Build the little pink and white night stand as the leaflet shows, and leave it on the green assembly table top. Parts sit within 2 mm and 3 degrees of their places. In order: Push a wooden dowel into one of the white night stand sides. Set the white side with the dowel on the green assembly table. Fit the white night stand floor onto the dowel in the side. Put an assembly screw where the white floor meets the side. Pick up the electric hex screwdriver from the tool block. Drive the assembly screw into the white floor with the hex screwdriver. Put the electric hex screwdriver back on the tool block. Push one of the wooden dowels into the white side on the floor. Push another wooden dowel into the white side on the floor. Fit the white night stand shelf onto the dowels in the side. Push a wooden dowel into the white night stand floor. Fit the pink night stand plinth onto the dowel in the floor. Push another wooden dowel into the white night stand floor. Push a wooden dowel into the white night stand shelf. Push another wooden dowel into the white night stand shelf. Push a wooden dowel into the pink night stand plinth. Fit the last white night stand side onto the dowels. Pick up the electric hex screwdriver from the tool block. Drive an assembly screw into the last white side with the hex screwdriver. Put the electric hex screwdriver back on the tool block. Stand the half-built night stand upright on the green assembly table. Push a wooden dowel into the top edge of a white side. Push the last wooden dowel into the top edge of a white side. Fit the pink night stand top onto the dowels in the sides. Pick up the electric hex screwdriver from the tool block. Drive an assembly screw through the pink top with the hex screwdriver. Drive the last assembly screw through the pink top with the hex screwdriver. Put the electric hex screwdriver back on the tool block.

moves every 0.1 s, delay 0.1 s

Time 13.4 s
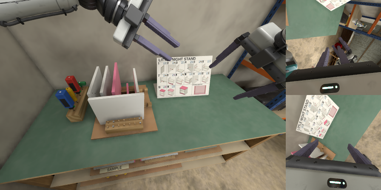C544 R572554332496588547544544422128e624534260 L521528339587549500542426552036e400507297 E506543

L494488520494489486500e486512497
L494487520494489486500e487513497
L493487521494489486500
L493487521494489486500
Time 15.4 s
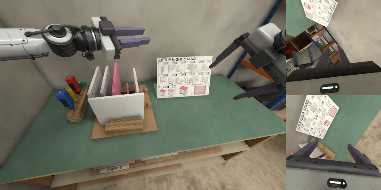C544 R572554332496588547544544422128e624534260 L497526365580510558451455575036e381507282 E506543

L471522504488485499500
L472522504488485499500e500480486
L471522503489485500500e500485488
L471523502489485500500e500489490
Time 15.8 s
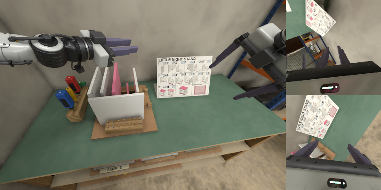C544 R572554332496588547544544422128e624534260 L484536366566520573434469568036e381499275 E506543

L471522502488485499500e499493493
L471523502488485499500e498497495
L471523502488485500500e497501496
L471523501488485499500e496504497
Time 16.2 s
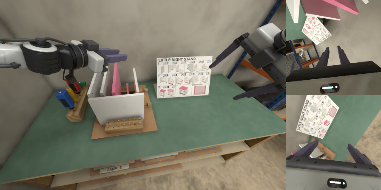C544 R572554332496588548545544422128e624534260 L471546367548533581419481556036e380498272 E506543

L471522501489485499500e495507499
L471523501489485499500e495509501
L471523501488485499500e495511502
L471522500488485499500e495513503
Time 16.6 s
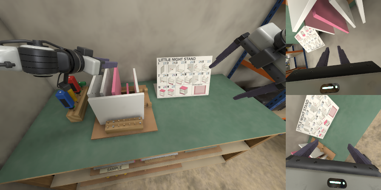C544 R572554332496588547544544422128e624534260 L457557367528549583407492536036e377502272 E506543

L471522500489485499500e495515504
L471522500489485499500e496515505
L471523499488485499500e498515506
L471522499488485499500e498515506
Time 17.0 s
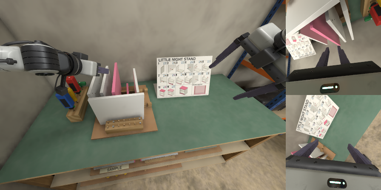C544 R572554332496588548545544422128e624534260 L444567367511563577401498515036e375509274 E506543

L471522499489485499500e499513506
L471522498489485499500
L472522498489486499500
L475520498490487500500
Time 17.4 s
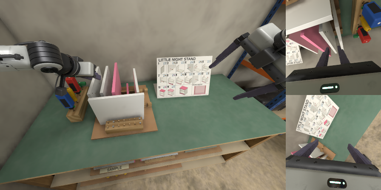C544 R572554332496588548545544422128e624534260 L433575366498574568400501496036e375513276 E506543

L484513498493491500500e502505505
Le500507503
L499500500
hold
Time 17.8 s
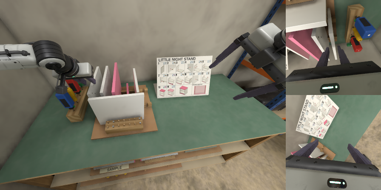C544 R572554332496588547544544422128e624534260 L427580366491579561401500485036e376515278 E506543

hold
L498511509
L496522517
L496529523
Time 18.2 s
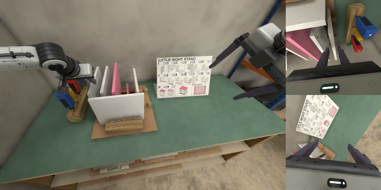C544 R572554332496588548544544422128e624534260 L426584369491579561401500485036e377516280 E506543

L496531525501500500500
L496532525
L496531523
L498522517
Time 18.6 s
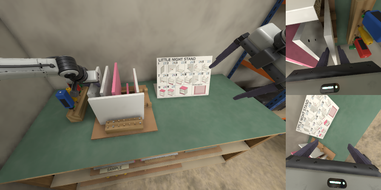C544 R572554332496588547544544422128e624534260 L424600381491579561401500485036e382521287 E506543

L499511509
L499503504
L500501501
hold
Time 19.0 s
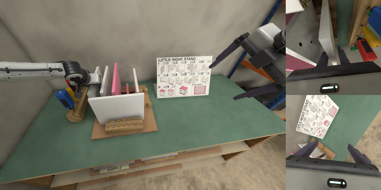C544 R572554332496588547544544422128e624534260 L424601383491578561401500485036e383522289 E506543

L500500500500500500464
hold
hold
hold
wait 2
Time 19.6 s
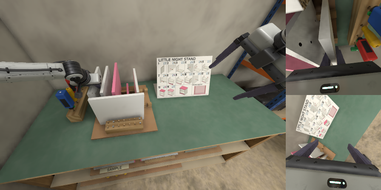C544 R572554332496588547544544422128e624534260 L424601383491578561401500485015e383522289 E506543

hold
hold
R494504499495503506460 L500484500
R488508498491506513460 L500468498
R485509497490506515460 L499457492e493482488
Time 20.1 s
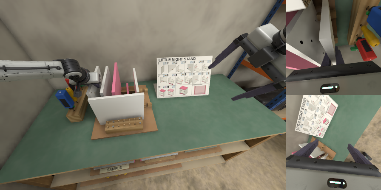C544 R569556332489590542537542417124e624535261 L424596382491579560401500485015e382520287 E506543

R486509496490506515460 L497457481500500501500
R485509497490507515460 L495460470
R485508498489507515460 L493463463499499500500
R485508497489506514460 L492465459
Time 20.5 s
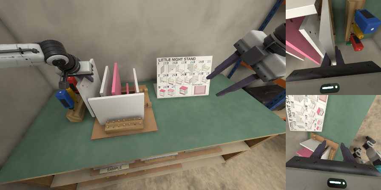C544 R562560331472592529519535408044e622538263 L422579370490580559401499485015e376515278 E506543

R485507497490506514478 L493464459499500500500
R485507498490507515500 L493465458499500500500
R486507498490507515500 L493464458499499500500
R486507498490507515500 L492465458499499501500e488502474
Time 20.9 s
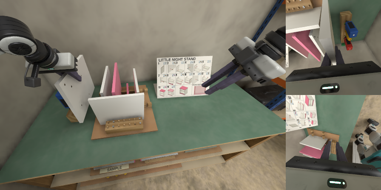C544 R556563330454587518503522402022e622542263 L418565352490582556401499484015e368516265 E506543

R486507498490506515500 L493467461499500501500e490502477
R486507499490506514500 L496479476e494502486
R485506499490507514500 L499491492
R485506499489507515500 L500498500
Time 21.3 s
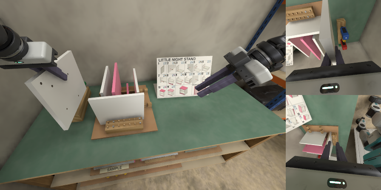C544 R549566330438577510490505401022e622547262 L416556341490583555401498484015e365517259 E506543

R486506499489506515500
R486505499490506515500
R486505499490507515500
R486505500490507515500
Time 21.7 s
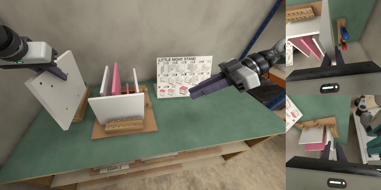C544 R543569329422563506481486403022e622553260 L416556341489583555401498484015e365517259 E506543

R487505500490507514500
R487505500490506514500
R487505499490506515500
R486505500490507515500
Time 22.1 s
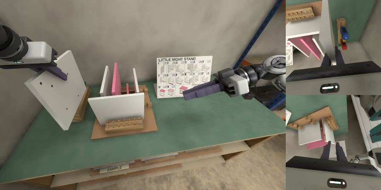C544 R536571329410542506477463410022e621559257 L416556341490583555401498484015e365517259 E506543

R487504500490507515500
R487504500489506515500
R488505501489506515500
R488505502490507514500
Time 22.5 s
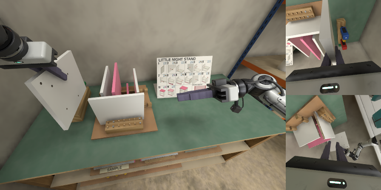C544 R531573330404525509478446418022e620566253 L416556341489583555401498484015e365517259 E506543

R488504501490507514500
R488504501490507515500
R489505502489507514500
R489505502489507513500
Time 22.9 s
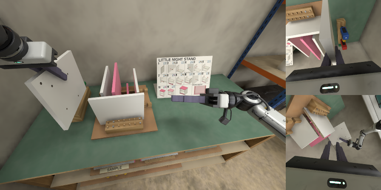C544 R526575331402506517484430431022e618574248 L416556341489583555401498484015e365517259 E506543

R489506502488508512500
R489507502487509511500
R489507502486509509500
R489508502485510507500
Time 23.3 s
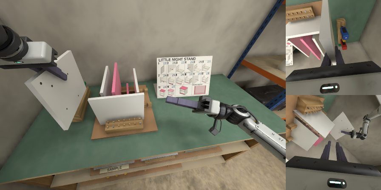C544 R520578332405494532489414451022e616580243 L416556341489583555401498484015e365517259 E506543

R491508502486509505500
R495505501491505503500
R499501501497502501500
R500500500
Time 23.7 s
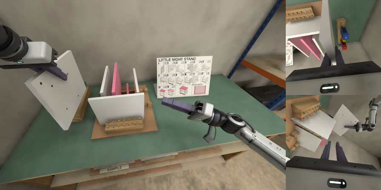C544 R518580333408494539489408461022e616580240 L416556341489583555401498484015e365517259 E506543

hold
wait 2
R496504501493504501500
R492508502486508503500
R490509502484510503500
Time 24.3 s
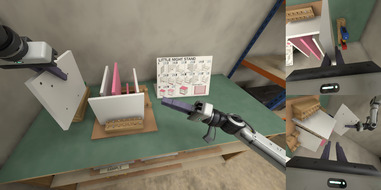C544 R517581333410496543489406468022e617579240 L416556341489583555401498484015e365517259 E506543

R491510502483510502500
R491509502483509502500
R491510502484509503500
R491510502484510503500
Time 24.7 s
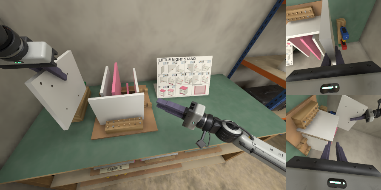C544 R513585334417506556490401495022e620574243 L416556341489583555401498484015e365517259 E506543

R491510502483510502500
R491510502483509502500
R492511502484509502500
R492512501484509502500e495489521
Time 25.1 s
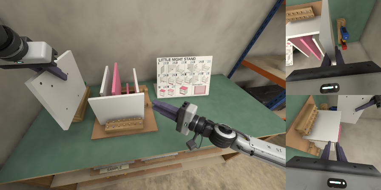C544 R508590335427519565496403524022e621564254 L416556341489583555401498484015e365517259 E506543

R491511500483509502500
R491511500483509502500
R490511500483510502500
R491512500483510502500
